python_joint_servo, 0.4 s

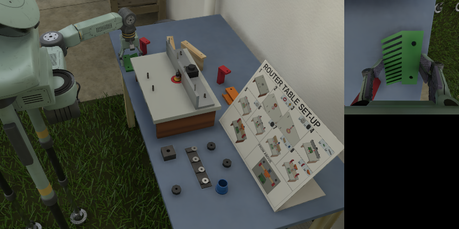R joints -96 92 90 79 88 91 108, 559 497 14, 0 0 -100, -100 2 0, 82. Torso joints 585. Base. Camera 344 -894 1030, 21 67 -71, 96 -29 1
arm.servo_j([-1.677, 1.600, 1.562, 1.387, 1.540, 1.582, 1.879])
arm.gripper.move(0.082)
torso.move(0.585)
base.move(0.000, 0.000, 0.000)

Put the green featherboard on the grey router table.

arm.servo_j([-1.681, 1.635, 1.534, 1.395, 1.510, 1.615, 1.873])
arm.gripper.move(0.072)
